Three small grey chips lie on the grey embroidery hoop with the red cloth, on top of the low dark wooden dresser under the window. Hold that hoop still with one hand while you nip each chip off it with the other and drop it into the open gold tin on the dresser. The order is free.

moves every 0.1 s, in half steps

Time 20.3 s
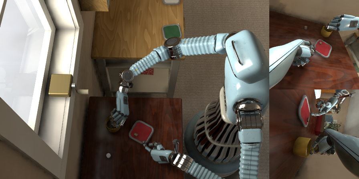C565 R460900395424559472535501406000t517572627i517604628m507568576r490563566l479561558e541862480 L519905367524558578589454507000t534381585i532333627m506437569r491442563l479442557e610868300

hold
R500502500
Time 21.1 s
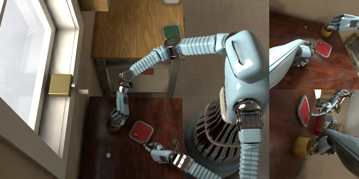C565 R460899395424559473535501406005t516567628i517608628m508568575r490563566l478561558e541862480 L519905367524558578589454507000t534381585i532333627m506437569r491442563l479442557e610868300

R515490494500498500500t500494499i500507499r500500503l501499503
R527492490500488502500t500498498m500501503l502499504
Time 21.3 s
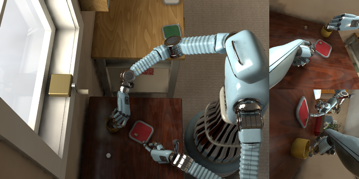C565 R462898394424559471536501407014t516561630i517614627m507569578r490563568l479561560e541862482 L519905367524558578589454507000t534381585i532333627m506437569r491442563l479442557e610868300

R537496487501478504500t500502499m499501503r500500503
R544502484499472504500t500505498i500499500l501500502
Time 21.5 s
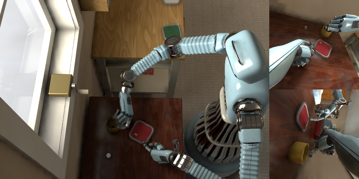C565 R467898392426557464545502411014t518562628i517614627m507571579r491563570l479560562e541862482 L519905367524558578589454507000t534381585i532333627m506437569r491442563l479442557e610868300

R546506484499468504500m500497503r500500502
R546508484497464504500
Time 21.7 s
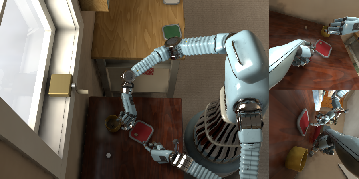C565 R471898390429556458552502415012t518564627i517613627m506570581r491563571l479560562e541863481 L519905367524558578589454507000t534381585i532333627m506437569r491442563l479442557e610868300

R548510482495464507500
R548512482495466507500
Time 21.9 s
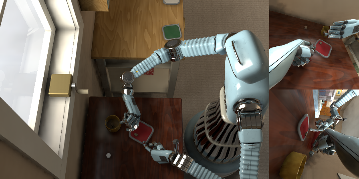C565 R478899387435552445566502425011t518564627i517613627m507569581r491563571l479560563e541864479 L519905367524558578589454507000t534381585i532333627m506437569r491442563l479442557e610868300

R546516482495466505500
R544518484493466505500
